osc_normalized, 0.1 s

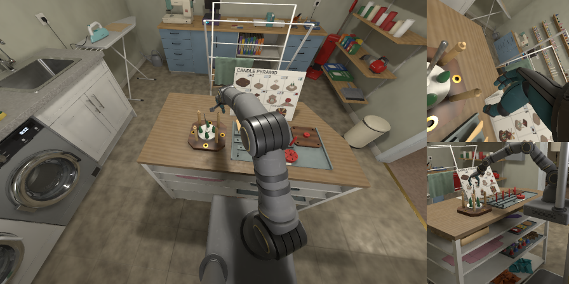R 620 190 180, 15 -17 -97, 90 43 7, 46, tips 13 10 104, 20 69 105, 5 69 105. Base. Camera 12 168 709, 58 6 -81, 11 -99 0

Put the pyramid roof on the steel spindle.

[0.011, -0.171, -0.003, 0.055, 0.013, -0.123, -0.15, 0.000, 0.000, 0.000, 0.000, 0.000, 0.000, 0.000, 0.000, 0.000, 0.000, 0.000, 0.000]
